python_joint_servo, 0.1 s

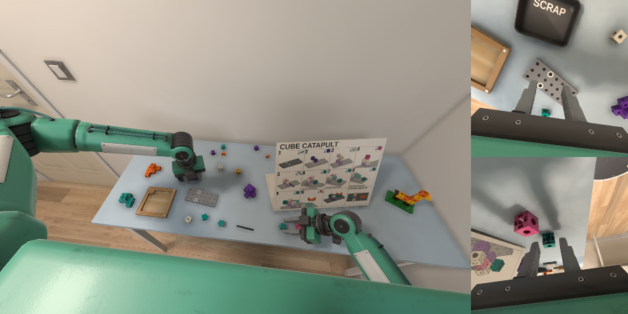R joints -14 34 -13 123 63 -71 123, 366 -167 808, 13 67 -73, -99 16 -3, 32. L joints 86 48 -112 116 74 -69 -86, 487 221 887, 3 1 -100, 37 -93 0, 40. Torso joints 701. Base. Head 6 50. Camera 130 9 1487, 64 7 -77, 11 -99 0
right.servo_j([-0.247, 0.593, -0.232, 2.140, 1.092, -1.239, 2.139])
right.gripper.move(0.032)
left.servo_j([1.507, 0.842, -1.962, 2.027, 1.291, -1.201, -1.506])
left.gripper.move(0.040)
torso.move(0.701)
base.move(0.000, 0.000, 0.000)
head.move(0.108, 0.873)

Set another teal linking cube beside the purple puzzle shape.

right.servo_j([-0.254, 0.616, -0.206, 2.166, 1.119, -1.253, 2.150])
left.servo_j([1.488, 0.772, -1.947, 1.919, 1.230, -1.162, -1.568])
